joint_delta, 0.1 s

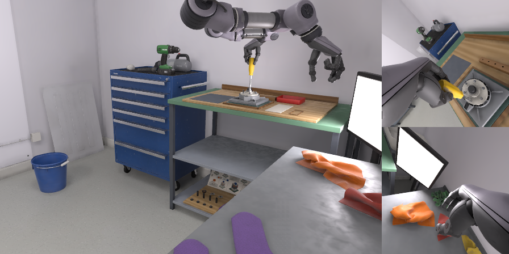R joints -21 28 114 11 -57 26, 380 -400 1120, 0 0 -100, 98 -18 0, 41, tips 15 19 124, 23 75 126, 5 75 125, -11 40 66, -27 38 59. L joints 14 2 78 -31 -111 112, 412 381 1108, -5 -2 -100, 50 -87 0, 20, tips 15 -28 124, 22 -64 125, 5 -62 125, -12 -43 56, -28 -40 50. Torso joints 795. Base. Camera -206 -1330 1243, 15 95 -29, 99 -15 1

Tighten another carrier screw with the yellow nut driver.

R500500500500500500501t500500500i500500500m500501500r500500500l500500500 L498499500499501501485t506463484i498524490m500514494r500500500l500500500 B500500500
